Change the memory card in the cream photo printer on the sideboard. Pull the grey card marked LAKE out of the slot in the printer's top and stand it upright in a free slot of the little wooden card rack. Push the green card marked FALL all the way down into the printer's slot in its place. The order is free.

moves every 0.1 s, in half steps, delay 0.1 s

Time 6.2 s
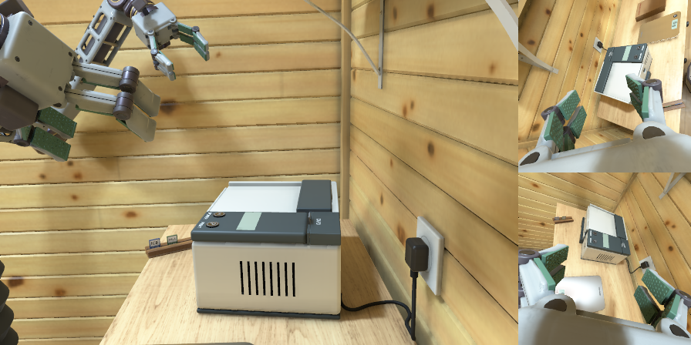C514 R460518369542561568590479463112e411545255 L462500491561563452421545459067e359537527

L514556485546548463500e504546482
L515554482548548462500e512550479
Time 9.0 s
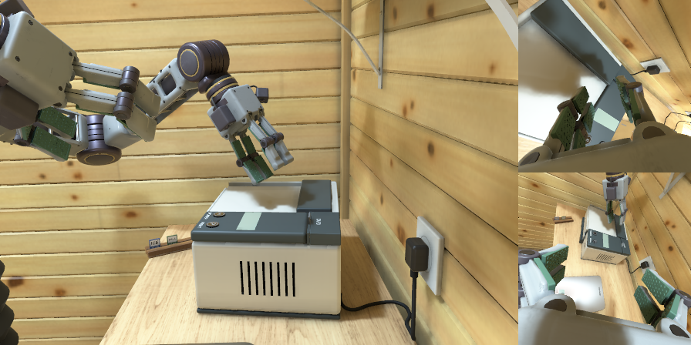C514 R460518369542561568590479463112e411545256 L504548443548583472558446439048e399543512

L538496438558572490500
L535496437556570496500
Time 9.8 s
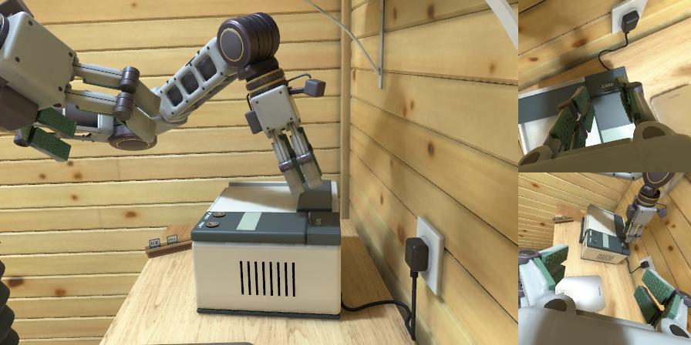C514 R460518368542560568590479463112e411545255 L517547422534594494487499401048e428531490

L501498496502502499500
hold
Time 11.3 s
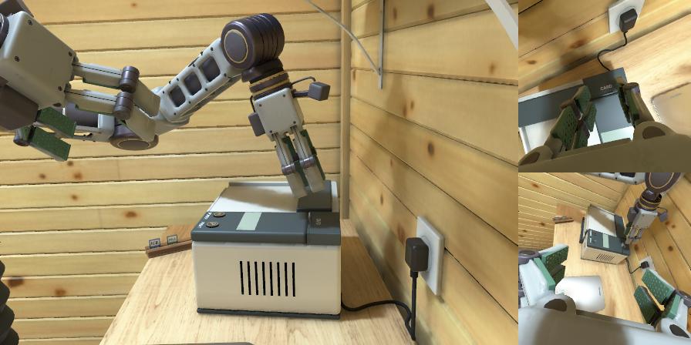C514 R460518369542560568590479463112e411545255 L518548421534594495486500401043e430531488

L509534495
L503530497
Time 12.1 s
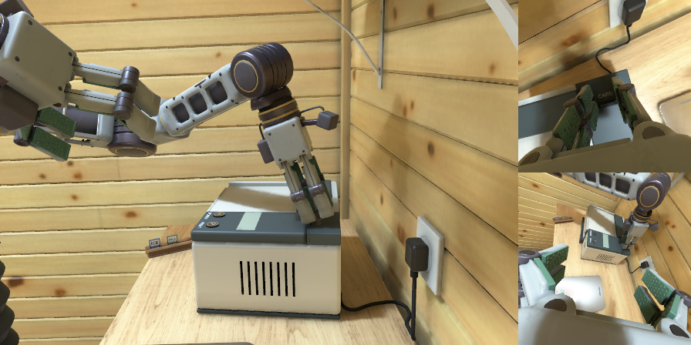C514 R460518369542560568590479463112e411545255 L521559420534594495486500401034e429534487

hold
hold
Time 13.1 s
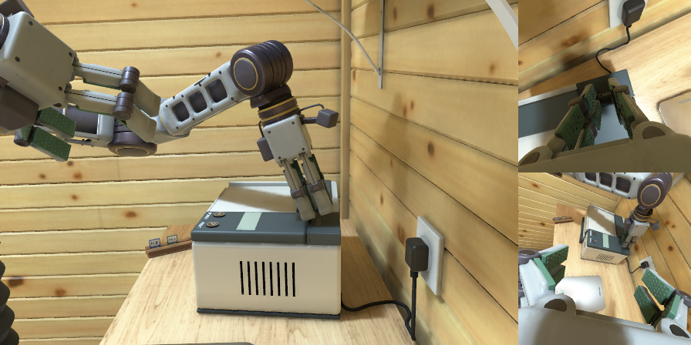C514 R460518369542560568590479463112e411545255 L521557420534594495486500401023e429534487

L482440517499496498500
L459452542498488494500
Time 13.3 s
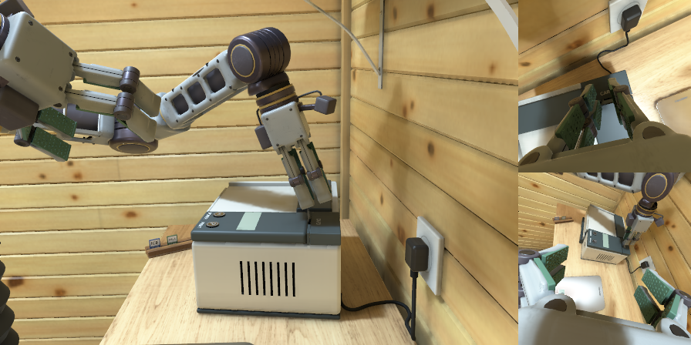C514 R460518369542560568590479463112e411545255 L520553420534594495486500401023e430532487

L439472563499480490500
L434488572498472488500
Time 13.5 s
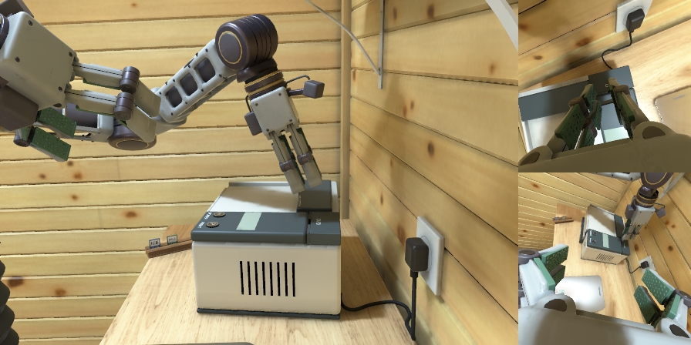C514 R460518368542560568591479463112e411545255 L515547426537593497492500400023e428531491

L438494566498466488500
L446498557498464488500
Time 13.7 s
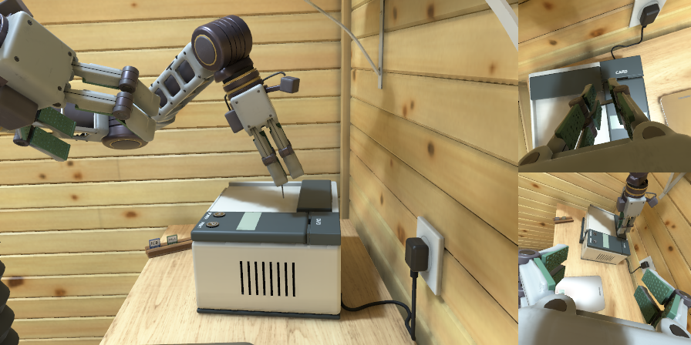C514 R460518369542560568590479463112e411545255 L508546433542591500503499400023e421532499

L450500551496464489500
L455498547496464489500
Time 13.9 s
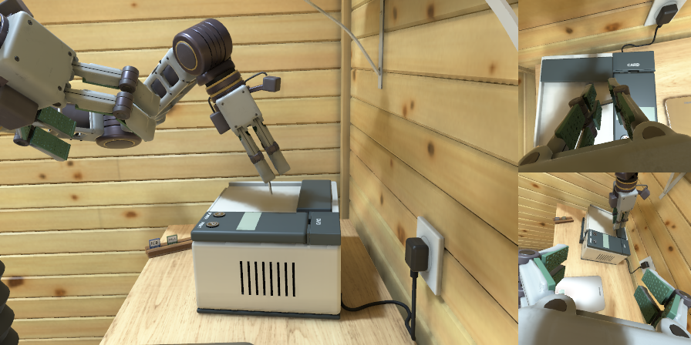C514 R460518369542560568590479463112e411545255 L503546439546588505516497401023e415533505

L456498545496464489500
L456498543495462491500
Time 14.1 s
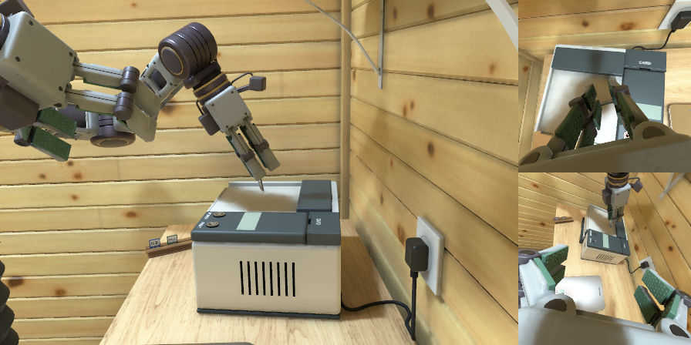C514 R460518369542560568590479463112e411545255 L498546444549587510528495404023e410533509

L457498542495462491500
L461498539493464492500
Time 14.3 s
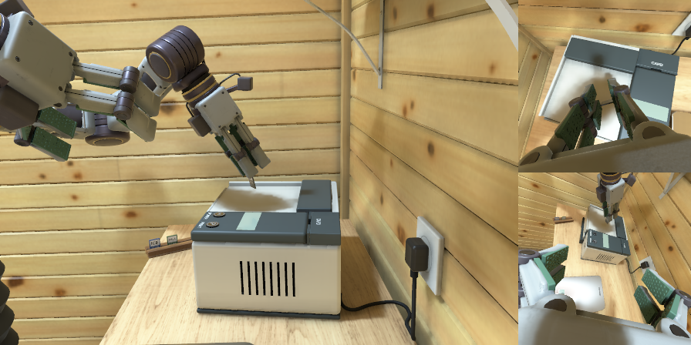C514 R460518369542560568590479463112e411545255 L494546449551585515541491409023e406533513

L461498539494464494500
L461496539494462496500
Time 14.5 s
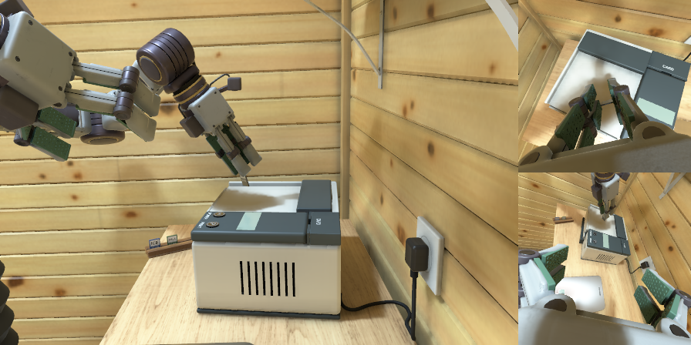C514 R460518369542560568590479463112e411545256 L490546453551584519553487416023e402532515

L462498537494462496500
L464498536492462496500
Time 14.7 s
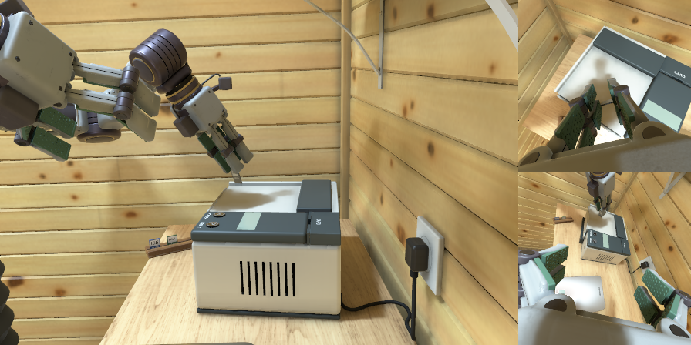C514 R460518369542560568590479463112e411545256 L487546456550583523561485422023e399532517

L462498537493462498500
L462498537492462501500
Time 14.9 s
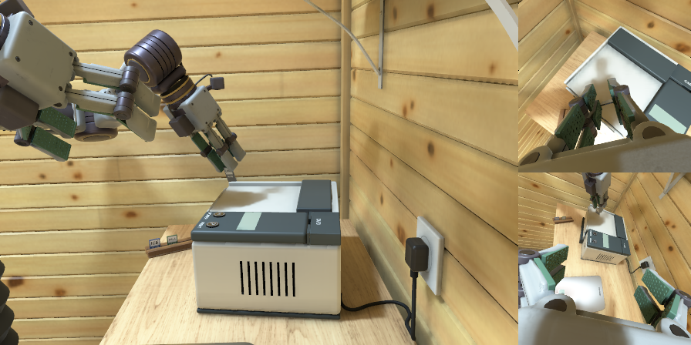C514 R460518369542560568590479463112e411545256 L482547461547583529573481434023e396531519

L462498537492462501500
L462498537492462501500e484488510
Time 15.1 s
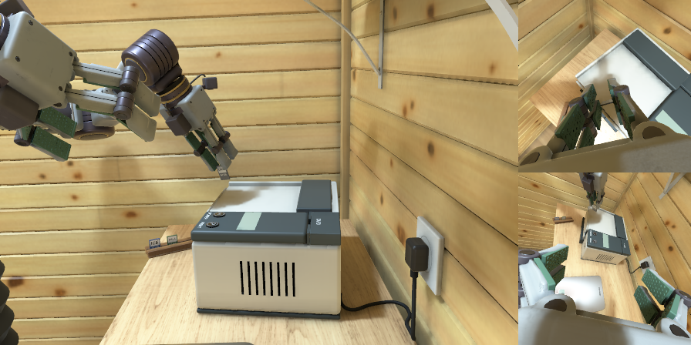C514 R460518369542560568590479463112e411545256 L478547465543584532581479446023e394530520

L464496536492462503500e484474514
L464496536492462503500e485476512
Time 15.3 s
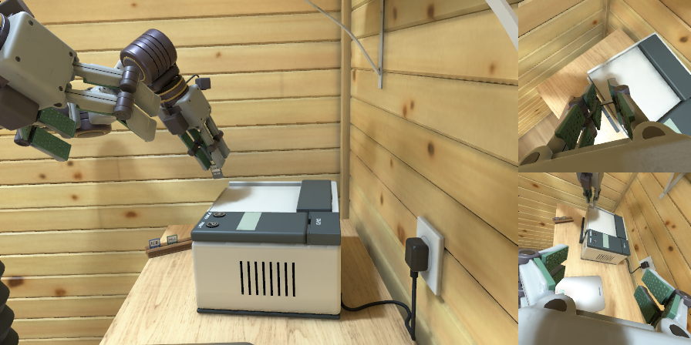C514 R460518369542560568590479463112e411545256 L474547469538585535588478458023e391529522

L462498537493462505500e484484510
L462498537492464507500e482478510
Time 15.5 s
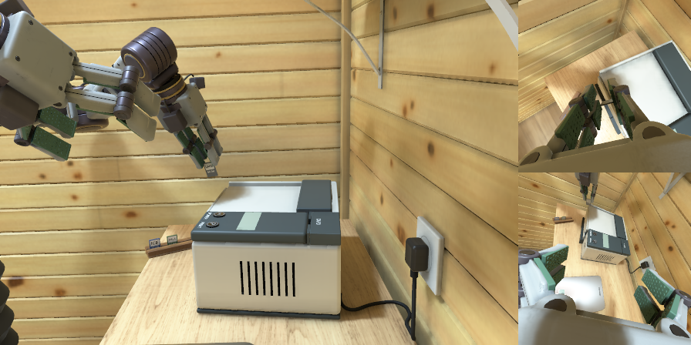C514 R460518369542560568590479463112e411545256 L471547473532587538593478472023e389526523

L462498537492462507500e482476510
L460502537493462509500e479482512
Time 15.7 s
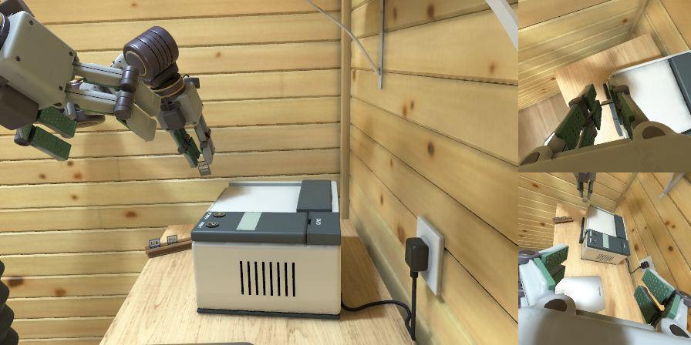C514 R460518369542560568590479463112e411545256 L468547476526588539596479482023e386523525

L460510537493464509500
L466520535493464509500
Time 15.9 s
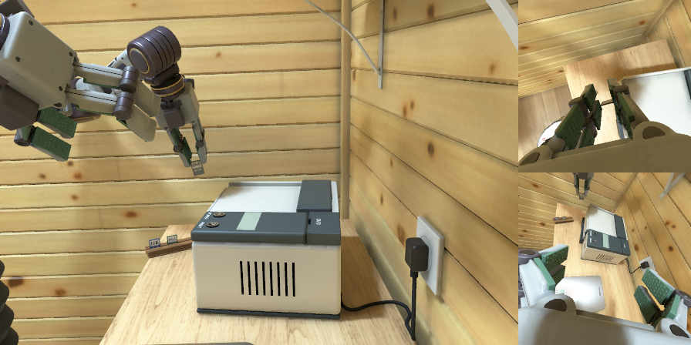C514 R460518369542560568590479463112e411545255 L464547480518590539598482496023e384521526

L469534532491464511500
L473550526492464513500
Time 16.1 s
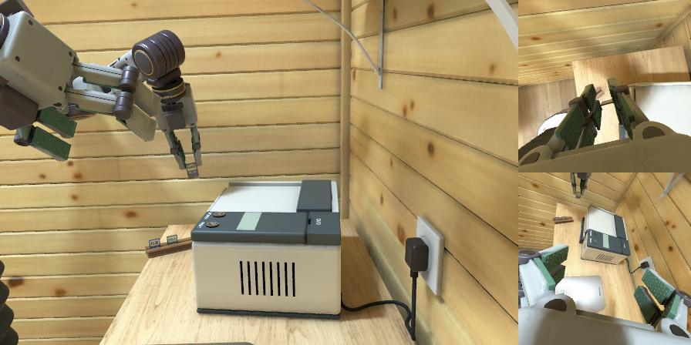C514 R460518369542560568590479463112e411545255 L459551485508592538598486513023e381519527

L479564518492466513500
L487578511494468513500
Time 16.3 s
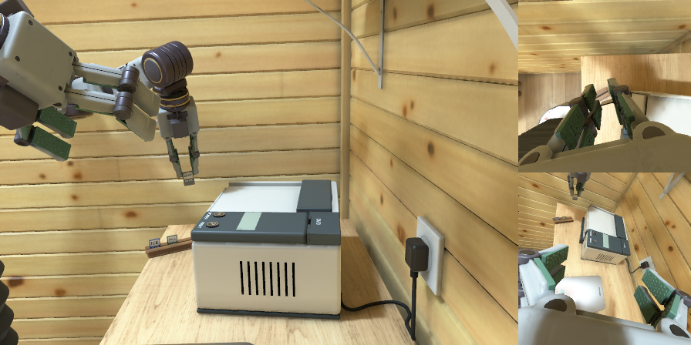C514 R460518369542560568590479463112e411545255 L457557488499593536596492526023e379519528

L491586505494472513500
L496582499496480508500
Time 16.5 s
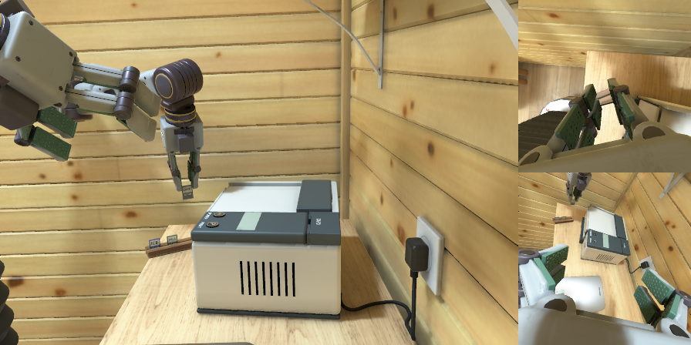C514 R460518369542561568590479463112e411545255 L456566489490594533593497538023e379521528

L497570499499490503500
L497548499
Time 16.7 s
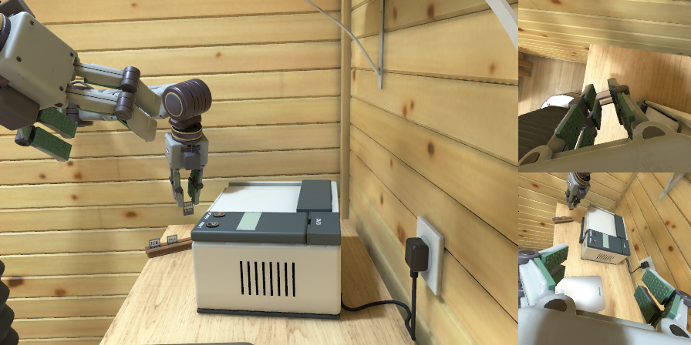C514 R460518369542561568590479463112e411545255 L455575489485594531590500544023e379524527

L497532499
L497514497
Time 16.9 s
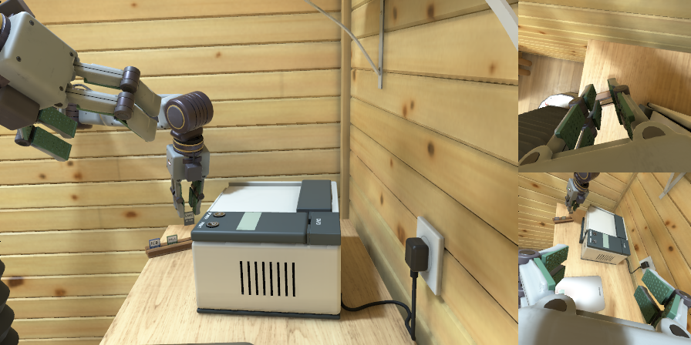C514 R460518369542561568590479463112e411545255 L455579489485594531590500544023e379525527

L497502497500500500500
hold
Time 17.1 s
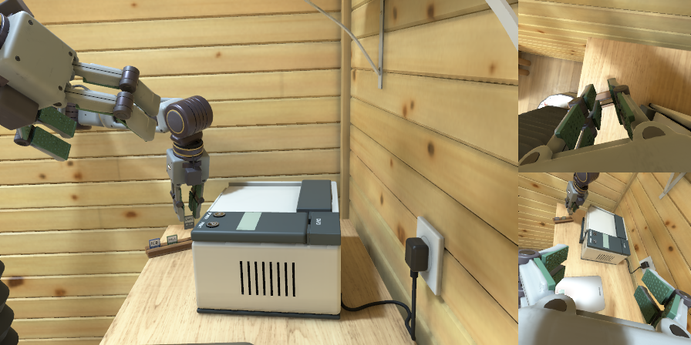C514 R460518369542560568590479463112e411545255 L455582489485594531590500544023e379525527

hold
L499496498
hold
L499496498
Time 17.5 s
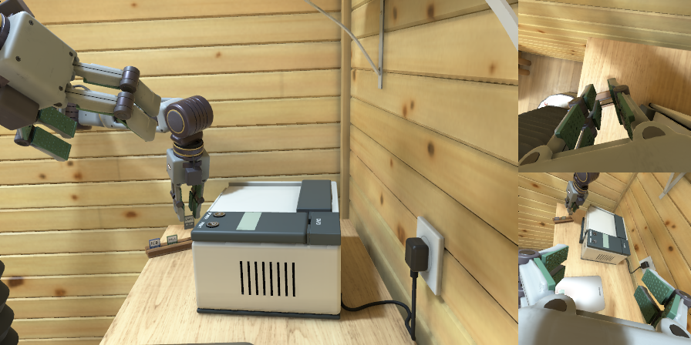C514 R460518369542561568590479463112e411545255 L455581489485594530590500544023e379526527

L501494496
hold
hold
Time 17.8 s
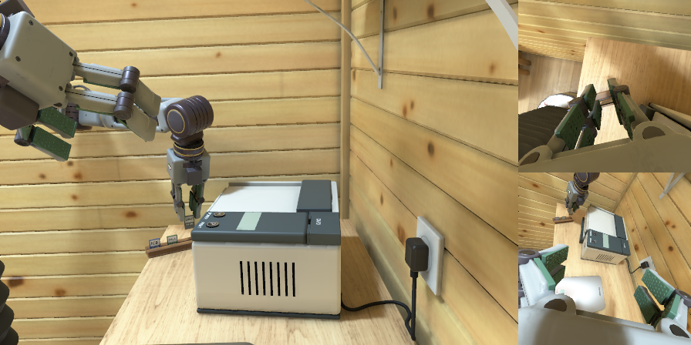C514 R460518369542561568590479463112e411545255 L456581489485594530590500544023e380526526

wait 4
L497498499
hold
L496502499
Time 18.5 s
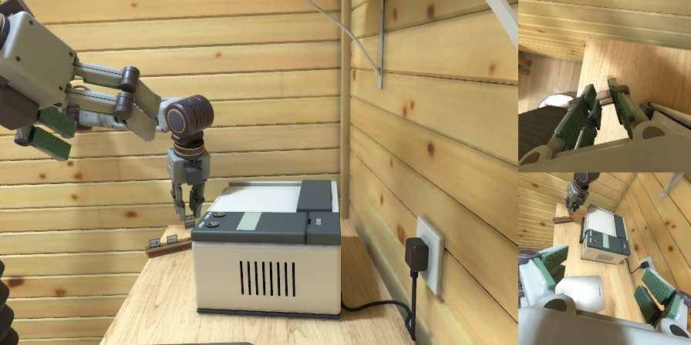C514 R460518369542561568590479463112e411545255 L456581488485594531590500544023e380526526

L496510501500498500500
L494518502
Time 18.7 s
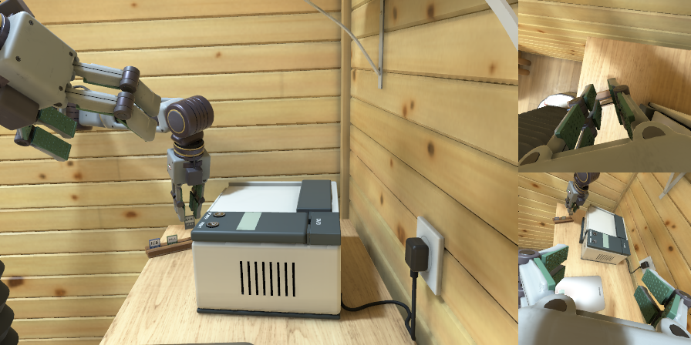C514 R460518369542561568590479463112e411545255 L456582489485594531590500544023e380526526

L496520501
L497518499
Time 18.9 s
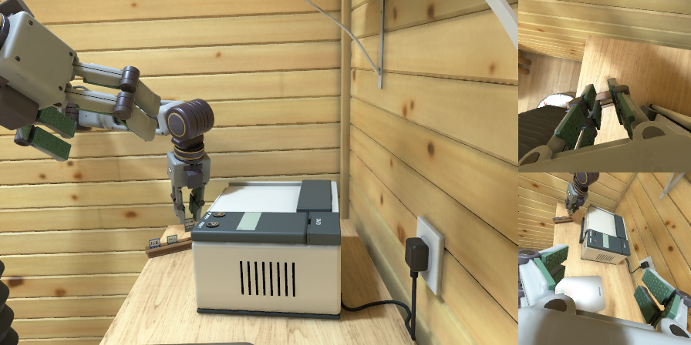C514 R460518369542560568590479463112e411545255 L455584489484594530589500545023e379526526

L497514499
L497512499
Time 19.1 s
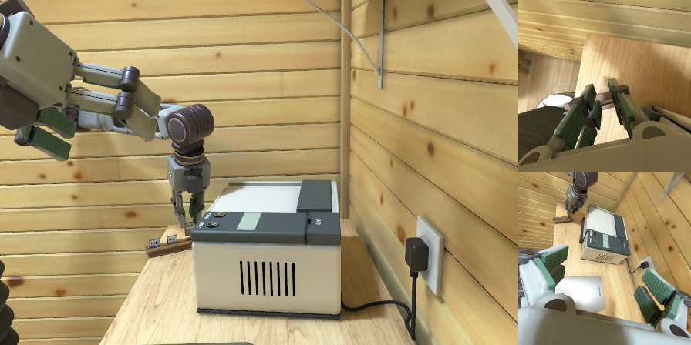C514 R460518369542561568590479463112e411545255 L455586489484594530589500545023e379527526

L497510499
L499508498
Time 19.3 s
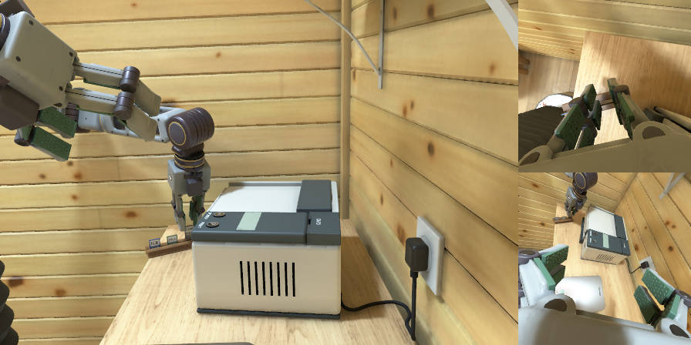C514 R460518369542561568590479463112e411545255 L455588489484594530589500545023e379527526

hold
hold
